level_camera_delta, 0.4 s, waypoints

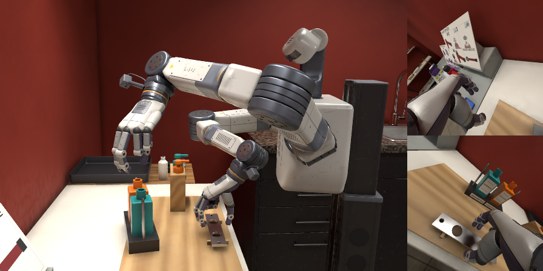R 43 470 1031, 0 100 -1, -100 0 -9, 59, tips 15 10 125, 24 83 125, 6 83 125, -10 41 66, -21 39 59. L -148 229 801, 0 100 0, 45 0 89, 52, tips 15 -13 124, 24 -81 126, 7 -80 125, -10 -40 66, -21 -39 60. Base. Camera 1317, 0 20 98, 100 -2 0

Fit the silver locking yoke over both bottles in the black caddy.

R500518500500500503484t500508500i500491500m500491500r500500500l500500500 L500500500500500500499t500500500i500499500m500500500r500500500l500500500 B500500500
